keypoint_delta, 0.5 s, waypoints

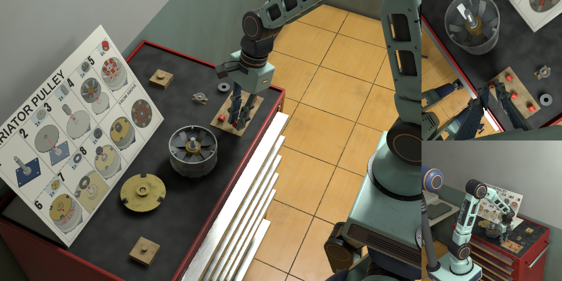R 67 1036 890, -16 98 -14, -66 0 75, 16. Base. Camera 1085, 0 78 62, 100 0 0

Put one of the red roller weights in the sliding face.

R538513523423469467439469460 B500500500
